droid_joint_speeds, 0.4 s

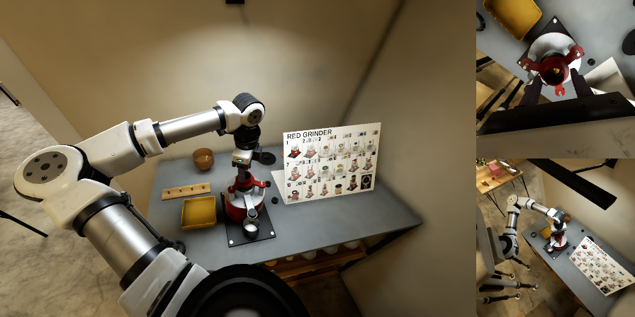R joints -65 104 77 123 72 92 45, 626 7 216, 1 0 -100, 96 -27 1, 56. Torso joints 636. Base. Head 4 44. Camera 252 5 632, 72 5 -69, 6 -100 0

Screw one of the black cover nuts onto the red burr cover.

[0.37, -0.06, 0.08, -0.70, 0.13, 0.17, 1.01, 0.49, 0.000, 0.000, 0.000, 0.000, 0.00, 0.00]
